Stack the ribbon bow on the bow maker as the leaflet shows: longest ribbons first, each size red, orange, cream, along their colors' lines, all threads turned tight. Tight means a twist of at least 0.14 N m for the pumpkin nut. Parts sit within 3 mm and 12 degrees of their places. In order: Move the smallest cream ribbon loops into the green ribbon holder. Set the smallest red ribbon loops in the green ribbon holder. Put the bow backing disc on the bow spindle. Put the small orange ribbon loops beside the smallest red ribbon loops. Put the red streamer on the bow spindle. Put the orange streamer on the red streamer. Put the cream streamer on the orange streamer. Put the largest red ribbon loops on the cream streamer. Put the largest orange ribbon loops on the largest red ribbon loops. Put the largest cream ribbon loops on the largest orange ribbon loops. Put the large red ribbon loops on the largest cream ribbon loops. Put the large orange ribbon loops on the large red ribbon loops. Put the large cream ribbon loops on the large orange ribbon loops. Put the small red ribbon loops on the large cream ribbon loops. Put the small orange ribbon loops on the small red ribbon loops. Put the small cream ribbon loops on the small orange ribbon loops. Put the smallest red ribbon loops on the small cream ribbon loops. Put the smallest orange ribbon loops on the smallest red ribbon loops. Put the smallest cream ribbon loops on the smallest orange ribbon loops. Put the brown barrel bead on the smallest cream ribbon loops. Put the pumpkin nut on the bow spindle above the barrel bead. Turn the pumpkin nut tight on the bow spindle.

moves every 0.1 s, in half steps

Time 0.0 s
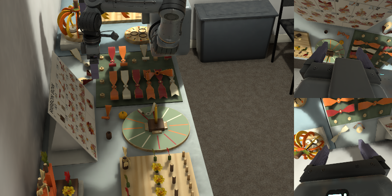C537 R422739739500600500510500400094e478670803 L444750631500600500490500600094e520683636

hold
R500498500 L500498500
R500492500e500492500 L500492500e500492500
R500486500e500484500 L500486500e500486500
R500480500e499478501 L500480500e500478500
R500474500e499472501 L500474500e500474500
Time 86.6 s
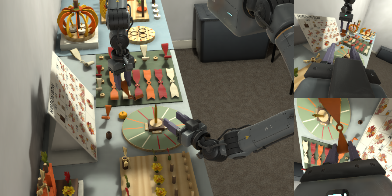C537 R470766626502600500417502444034e470656686 L519757562437501577578501563049e617697501

R437522600500516500500e501502581 L564500422
R436522601501516501500e504502578 L562500426
R436522601501516501500e507502575 L552498438
R437524600500518500500e510506573 L536500456
R437522600499518501500e516524578 L519502477
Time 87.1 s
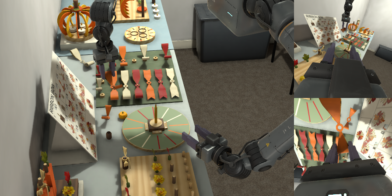C537 R452772655502600500409502458034e471657708 L533757545437501578578501563049e623686499

R437522600500518503500e516526570 L507500490
R436522601501518501500
R434522600501516501500
R436522601501516501500 L499500501
R437524600501518501500
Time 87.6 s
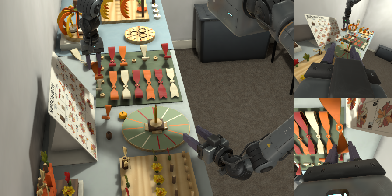C537 R436778680501600500404501473034e476662722 L533757545437501578578501563049e623685498

R437528597500518503500
R439536595500516503500
R444550590500514500500e503550492
R450564579500514500500
R461564561501510501500
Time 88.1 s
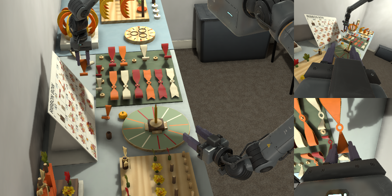C537 R419792708501600500401501489034e477674721 L533757545437501578578501563049e623685499

R473550539
R485530519
R496512507
R499502501
hold
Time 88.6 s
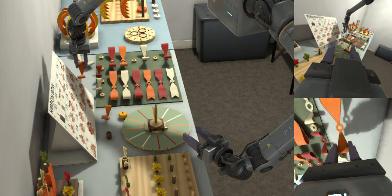C537 R416797712500600500401500489034e477681716 L533757545437501578578501563049e623685499

hold
R500518500499502501500
R501534501
R503540500
R500538500
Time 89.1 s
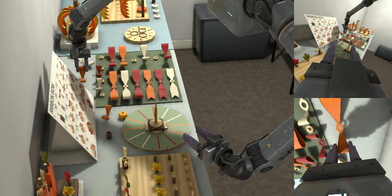C537 R416803712500600500400500490034e477687712 L533757545437501578578501563049e623685499

R499530499
R500520500
R500508500
R500502500
R500502500500500500500
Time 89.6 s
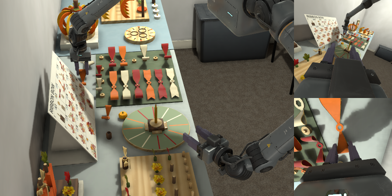C537 R416808712500600499400500490034e478692708 L533757545437501578578501563049e623685499

hold
hold
R500500500500500500512
hold
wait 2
R500498500
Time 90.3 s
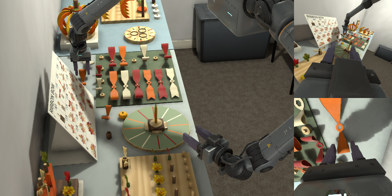C537 R416808712500600499400500490046e478692708 L533757545437501578578501563049e623685499

R500480500
R508460500
R537460498e504444581
R571468494e519448600
R594480489e530458597
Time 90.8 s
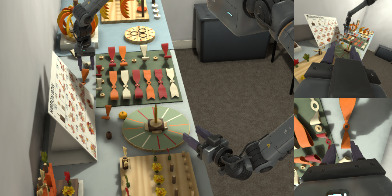C537 R422801712500600499400500490046e480681725 L533757545437501578578501563049e623685499

R607490488500500500500
R616498487
R618500486
R617500484
R618502486
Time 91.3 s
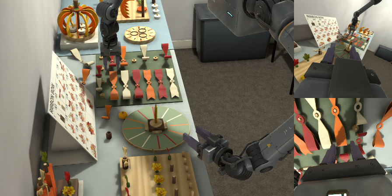C537 R456798708499600500400499490046e491674745 L533757545437501578578501563049e623685499

R616502487
R618502489
R616500487
R616500487501500499500
R612500488
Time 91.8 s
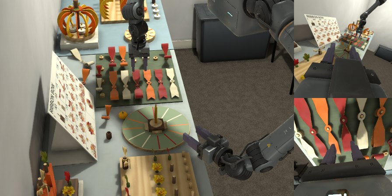C537 R489799704499600500400499490046e501674755 L533757545437501578578501563049e623685499

R607502488
R587502493
R561500495
R533498497
hold
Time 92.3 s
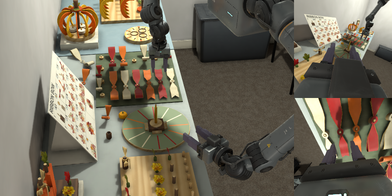C537 R509798702500600500400500490046e506676758 L533757545437501578578501563049e623685499

hold
hold
hold
R498516513
R499532525
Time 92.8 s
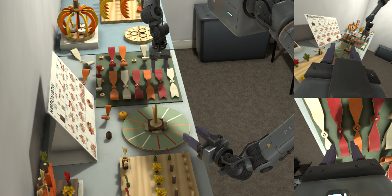C537 R509801704500600500400500490046e506676758 L533757545437501578578501563049e623685499

R500542527
R498544521
R497538511
R500530503
R500516500
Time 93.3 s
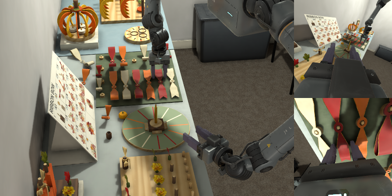C537 R509811708500600500400500490046e505681756 L533757545437501578578501563049e623685499

hold
R500500500
R500500500
R500500500499500499493
hold
hold
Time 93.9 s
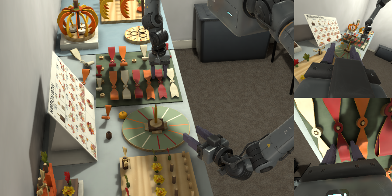C537 R509811708500600500400500490046e504681756 L533757545437501578578501563049e623685499

hold
R500500500500500500493
hold
R500500500500500500493
hold
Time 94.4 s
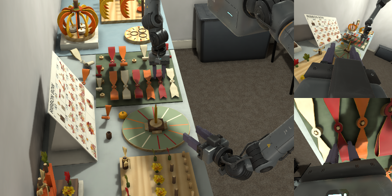C537 R509811708500600500400500490030e504681756 L533757545437501578578501563049e623685499

R500500500500500500493
hold
R500500500500500500493
hold
hold
